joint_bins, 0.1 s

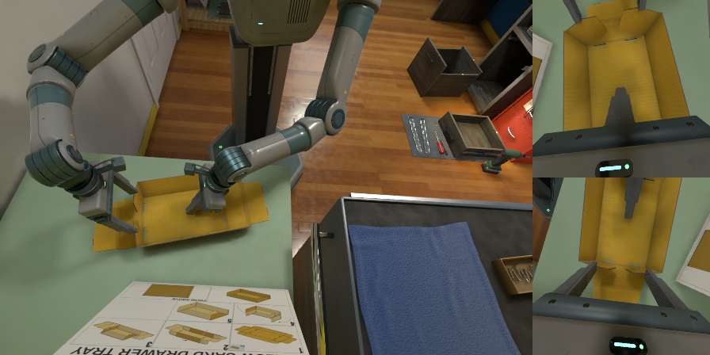R joints 28 61 -23 96 -103 97 -73, 529 -489 864, -1 21 -98, 100 2 0, 108. L joints 46 -16 -64 67 -134 72 -23, 528 -339 799, 3 -51 -86, -100 -2 -2, 0. Torso joints 739. Base. Camera 872 -250 1583, -47 18 -87, 21 97 9

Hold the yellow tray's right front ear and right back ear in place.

128 128 128 128 128 128 128 180 130 133 129 146 130 139 137 0 128 128 128 128
